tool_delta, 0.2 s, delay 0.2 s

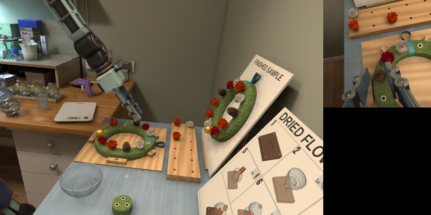R -70 346 733, 57 82 1, 1 1 -100, 32. Camera 410, 3 40 92, 100 -7 0

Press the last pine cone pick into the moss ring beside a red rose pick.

R506500497500500500500
